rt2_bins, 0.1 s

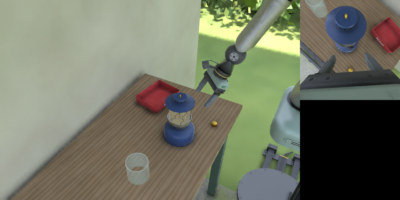R 421 218 202, 38 28 -88, 72 -69 9, 84. Base. Camera 117 1059 940, 43 -63 -65, -85 -53 -5

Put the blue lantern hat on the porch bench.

0 133 135 139 137 123 118 60 128 128 128
